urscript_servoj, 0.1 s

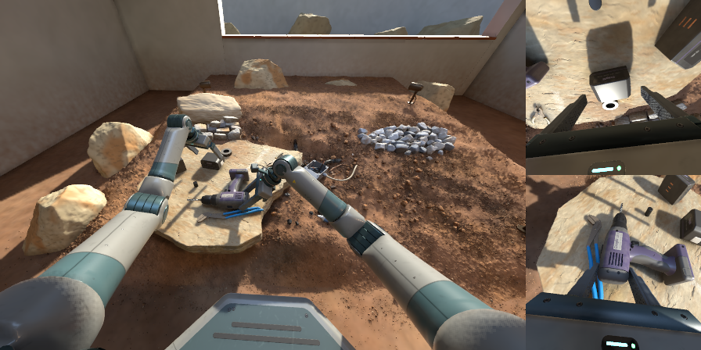R joints 48 11 -50 91 -117 79 -35, 617 112 235, 5 62 -78, 100 1 7, 67. L joints 56 17 -13 64 27 -87 171, 868 327 288, 48 -10 -87, 24 97 2, 128. Torso joints 86. Camera 138 5 817, 74 4 -67, 5 -100 0
servoj([0.8369, 0.1877, -0.8700, 1.5798, -2.0345, 1.3820, -0.6105]) # right
rq_move(121) # right
servoj([0.9707, 0.3053, -0.2306, 1.1096, 0.4725, -1.5210, 2.9762]) # left
rq_move(0) # left
set_torso([0.086])

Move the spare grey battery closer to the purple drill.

servoj([0.8361, 0.1898, -0.8710, 1.5833, -2.0335, 1.3791, -0.6211]) # right
rq_move(141) # right
servoj([0.9527, 0.2791, -0.1844, 1.1273, 0.4290, -1.5196, 3.0057]) # left
